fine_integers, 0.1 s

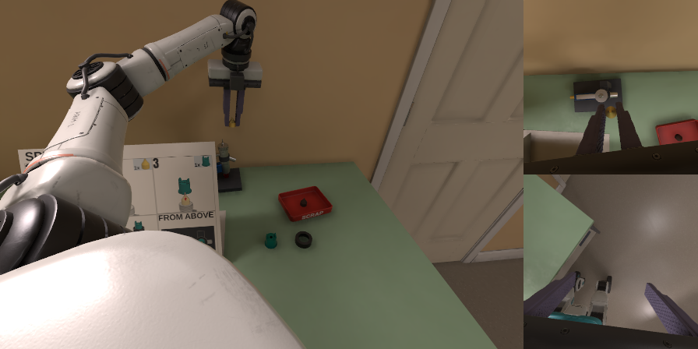R 410 -160 340, 0 0 -100, 0 -100 0, 128. L 417 648 243, 1 26 -96, 93 -36 -9, 20. Base. Head 55 36. Camera 120 72 515, 46 66 -59, 82 -57 0
41027,-16021,33987,-31403,23,-16,12800,41687,64818,24297,-24177,-16275,-2277,1991,0,0,0,9607,6289

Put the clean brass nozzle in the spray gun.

41010,-16037,34011,-31402,22,-12,12800,40541,67292,22258,-20030,-19781,-2810,37,0,3,4,9594,6289
